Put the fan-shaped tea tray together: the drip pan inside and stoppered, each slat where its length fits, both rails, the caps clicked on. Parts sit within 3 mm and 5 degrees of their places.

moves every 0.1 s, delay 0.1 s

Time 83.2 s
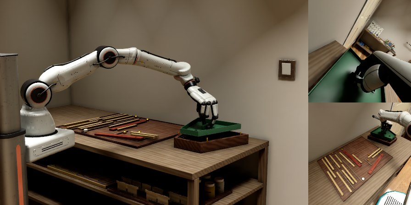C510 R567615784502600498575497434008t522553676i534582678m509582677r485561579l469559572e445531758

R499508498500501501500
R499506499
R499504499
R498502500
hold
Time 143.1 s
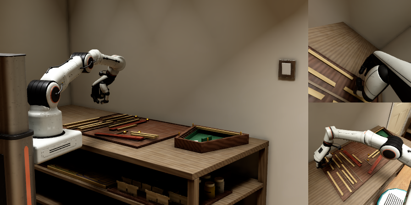C510 R420613913500600500426500568005t524548654i526586656m508562605r486557594l470556584e412540797

hold
R496499495
R491499492
R487498488
R483498486
R480500483
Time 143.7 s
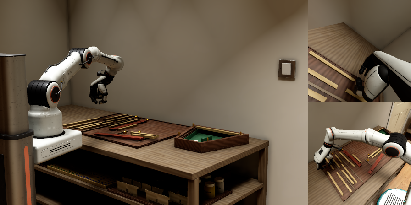C510 R416613910500600500427500568005t524548654i526586656m508562605r486557594l470556584e410533795

R479503482
R477508480
R475512479500500501500
R474519477
R474525477
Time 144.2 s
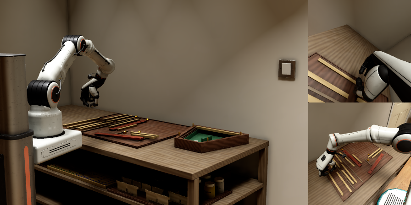C510 R404617901500600500427500568005t524548654i526586656m508562605r486557594l470556584e404518789

R477529481
R484527487
R492520492
R498511496
R500504498
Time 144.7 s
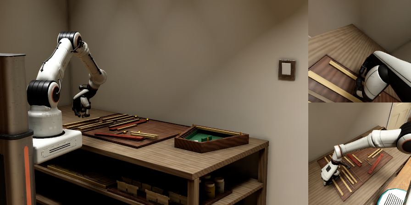C510 R394631893500600500427500568005t524548654i526586656m508562605r486557594l470556584e400515788

hold
hold
R501498499
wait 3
R500504500
R499509500
